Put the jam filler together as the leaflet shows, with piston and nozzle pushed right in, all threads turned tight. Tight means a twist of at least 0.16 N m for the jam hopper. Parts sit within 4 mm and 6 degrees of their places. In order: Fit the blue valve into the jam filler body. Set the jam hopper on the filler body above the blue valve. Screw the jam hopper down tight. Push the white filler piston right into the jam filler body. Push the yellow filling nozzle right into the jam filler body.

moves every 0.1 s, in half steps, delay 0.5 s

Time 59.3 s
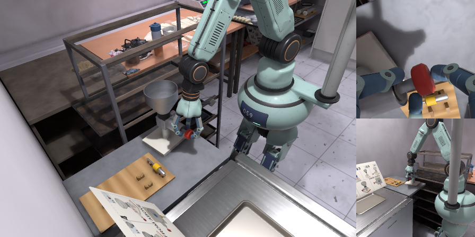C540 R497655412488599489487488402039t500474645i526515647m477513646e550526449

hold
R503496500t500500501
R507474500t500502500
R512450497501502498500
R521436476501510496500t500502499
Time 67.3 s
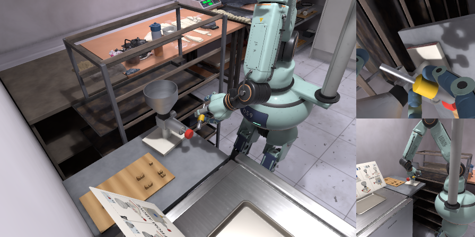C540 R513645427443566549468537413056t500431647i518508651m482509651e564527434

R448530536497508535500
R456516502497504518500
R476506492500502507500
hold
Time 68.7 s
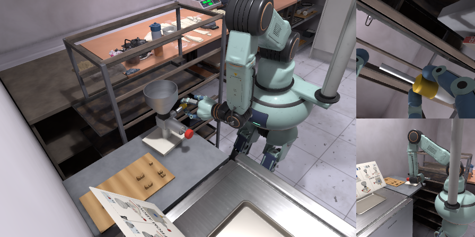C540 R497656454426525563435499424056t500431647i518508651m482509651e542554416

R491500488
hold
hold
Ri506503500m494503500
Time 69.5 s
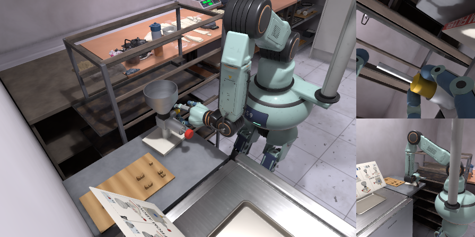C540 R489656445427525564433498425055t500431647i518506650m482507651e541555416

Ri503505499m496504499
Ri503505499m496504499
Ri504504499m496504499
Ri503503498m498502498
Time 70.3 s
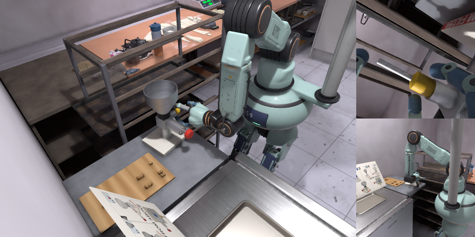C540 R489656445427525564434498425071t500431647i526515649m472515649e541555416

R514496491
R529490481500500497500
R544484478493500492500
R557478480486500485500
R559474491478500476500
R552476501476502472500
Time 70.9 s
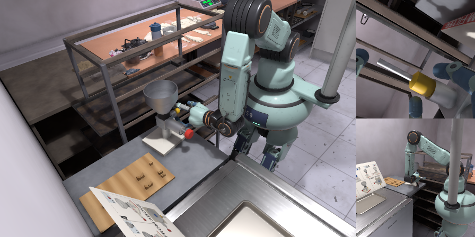C540 R489656445427525564434498425073t500431647i528516647m473516646e541555416

R539482504479502474500
R528488503484500481500
R514494501
hold
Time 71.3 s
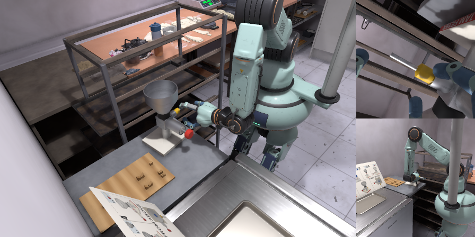C540 R500652440429535561434498425073t500431647i528516647m473516646e552543419

hold
hold
hold
hold
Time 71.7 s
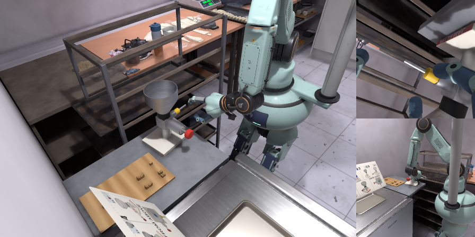C540 R508649441437554555434498425073t500431647i528516647m473516646e558532429

hold
R500498503
hold
R500500500
hold
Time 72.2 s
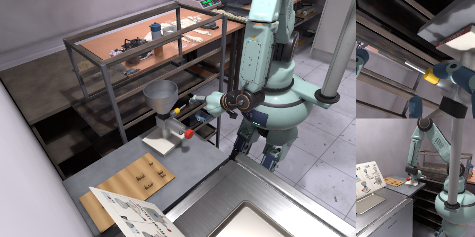C540 R509649441437554555433498425073t500431647i528516647m473516646e558532429

hold
hold
hold
hold
hold
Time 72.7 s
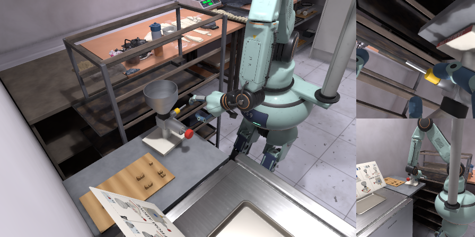C540 R509649441437554555433498425073t500431647i528516647m473516646e558532429

hold
hold
hold
hold
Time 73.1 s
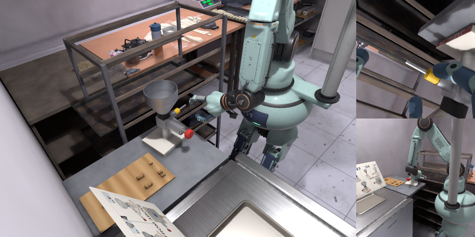C540 R509649441437554555433498425073t500431647i528516647m473516646e558532429

hold
hold
hold
hold
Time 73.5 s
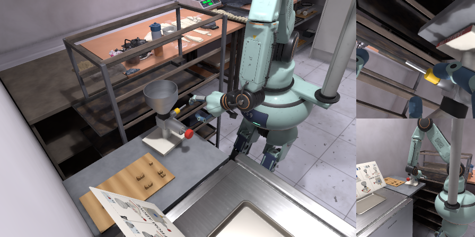C540 R509649441437554555433498425073t500431647i528516647m473516646e558532429

done
